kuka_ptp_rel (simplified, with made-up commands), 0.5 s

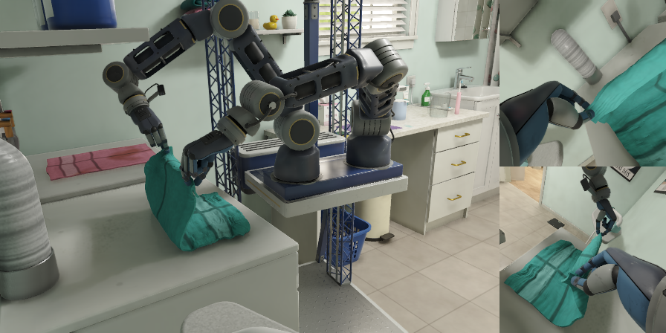R joints 101 25 3 97 32 85 -106, 226 -531 172, -2 31 -95, 100 6 0, 0, tips 13 33 103, 13 48 105, 6 38 53, -8 36 47. L joints -30 57 62 72 -43 27 5, 462 -517 156, -14 -24 -96, -13 97 -22, 0, tips 14 -33 103, 14 -49 104, 5 -37 53, -9 -36 47. Torso joints 481. Camera 1203 -679 427, -89 34 -31, 38 93 -5

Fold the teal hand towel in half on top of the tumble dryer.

R: PTP_REL {A1 -0.81, A2 4.81, A3 0.19, A4 -9.29, A5 0.02, A6 3.31, A7 3.14}
L: PTP_REL {A1 -2.86, A2 3.53, A3 1.13, A4 -5.25, A5 -3.47, A6 -1.55, A7 0.57}
L: GRIP(0.4)
